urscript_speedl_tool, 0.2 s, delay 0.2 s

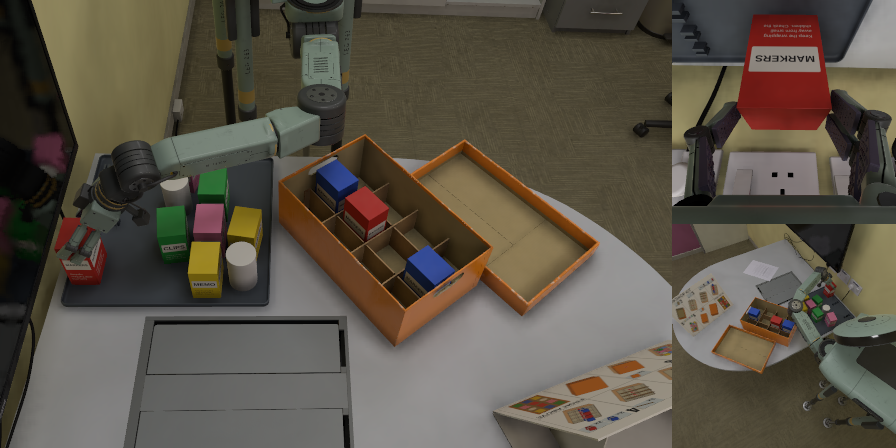R -436 975 713, -61 80 -1, 3 1 -100, 90. Base. Camera 1098, 5 79 62, 100 -6 0

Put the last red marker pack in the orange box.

speedl(in_tool([0.000, 0.000, 0.000, 0.00, 0.00, 0.00]), a=5)
rq_move(102)
set_base([0.000, 0.000, 0.00])
